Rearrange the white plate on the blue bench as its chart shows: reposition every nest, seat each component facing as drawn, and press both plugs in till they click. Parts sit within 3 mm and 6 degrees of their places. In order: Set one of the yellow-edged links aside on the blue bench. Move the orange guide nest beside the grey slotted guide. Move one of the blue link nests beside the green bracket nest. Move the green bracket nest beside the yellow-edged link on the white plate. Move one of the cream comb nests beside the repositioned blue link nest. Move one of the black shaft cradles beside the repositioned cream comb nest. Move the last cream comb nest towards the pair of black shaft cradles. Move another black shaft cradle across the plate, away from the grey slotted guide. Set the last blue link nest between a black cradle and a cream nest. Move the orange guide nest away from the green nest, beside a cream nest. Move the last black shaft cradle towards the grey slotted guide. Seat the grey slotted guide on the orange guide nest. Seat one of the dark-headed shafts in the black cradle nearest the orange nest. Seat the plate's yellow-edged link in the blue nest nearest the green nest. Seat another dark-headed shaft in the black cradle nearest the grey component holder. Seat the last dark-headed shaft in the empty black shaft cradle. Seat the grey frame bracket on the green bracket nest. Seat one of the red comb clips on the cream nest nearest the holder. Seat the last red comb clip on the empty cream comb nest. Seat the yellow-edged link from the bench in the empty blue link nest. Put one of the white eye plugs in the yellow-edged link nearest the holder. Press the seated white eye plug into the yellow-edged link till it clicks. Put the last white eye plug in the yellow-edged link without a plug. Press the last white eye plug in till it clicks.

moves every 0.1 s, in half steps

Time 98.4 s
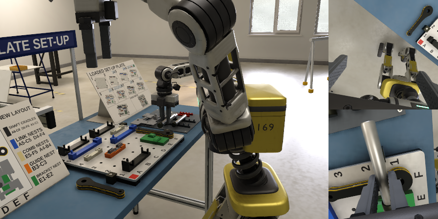C519 R498618557500600500588500453017e559561592 L464526413500600500508500600110e513504372

R446498407
R449498405
R449498404
R452500402e357532466
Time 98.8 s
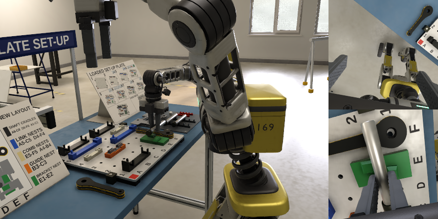C519 R486617535500600500588500453017e528570592 L464526413500600500508500600110e513504372

R454500401e367524457
R459498400e374520442
R462498397e382518430
R465498396e391512420
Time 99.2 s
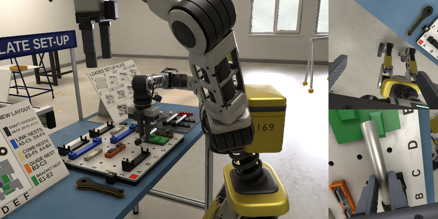C519 R477618513500600501588500453017e501575580 L464526413500600500508500600110e513504372

R468498397
R472498405
R479498428
R488498454e469490465
